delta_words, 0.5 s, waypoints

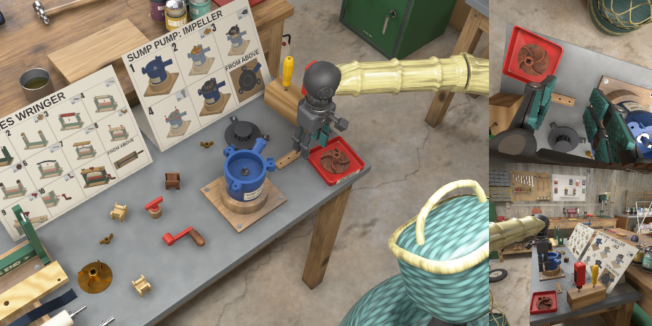R 207 1211 959, 0 100 0, -78 0 -63, 52. Base. Camera 1371, 2 80 59, 100 -3 0

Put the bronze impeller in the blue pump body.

R left 144 up 26 near 85
